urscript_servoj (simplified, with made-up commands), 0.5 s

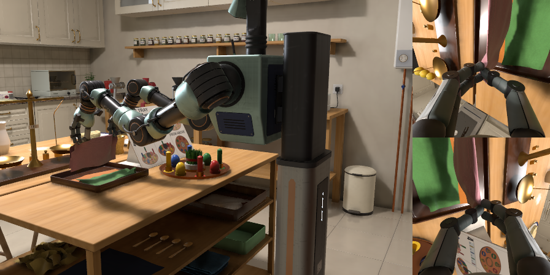R joints 56 -13 60 -6 -84 7, 764 -97 941, 52 10 -85, 85 -1 52, 0, tips 0 -4 144, 12 7 147, -12 7 143. L joints 57 -14 59 -7 -84 6, 766 95 942, 52 -10 -85, -85 0 -52, 0, tips 0 8 145, 12 -2 146, -12 -3 146. Torso joints 627. Base. Camera -473 1122 1226, 52 -83 -18, -85 -53 0
right: servoj([0.9810, -0.2326, 1.0455, -0.1104, -1.4726, 0.1136])
right: rq_move(255)
right: set_thumb([0.000, -0.004, 0.144])
right: set_index([0.012, 0.007, 0.147])
right: set_middle([-0.012, 0.007, 0.143])
left: servoj([0.9906, -0.2360, 1.0293, -0.1145, -1.4664, 0.1068])
left: rq_move(255)
left: set_thumb([0.000, 0.008, 0.145])
left: set_index([0.012, -0.002, 0.146])
left: set_middle([-0.012, -0.003, 0.146])
set_torso([0.627])
set_base([0.000, 0.000, 0.0000])

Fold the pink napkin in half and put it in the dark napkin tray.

right: servoj([1.0329, -0.2081, 0.8830, -0.0980, -1.2609, 0.1121])
right: set_thumb([0.000, 0.017, 0.131])
right: set_index([0.012, -0.014, 0.137])
right: set_middle([-0.012, -0.003, 0.139])
left: servoj([1.0462, -0.2238, 0.8568, -0.1147, -1.2512, 0.1149])
left: set_thumb([0.000, -0.014, 0.132])
left: set_index([0.012, 0.014, 0.137])
left: set_middle([-0.012, 0.014, 0.137])
set_base([0.000, 0.000, -0.0001])
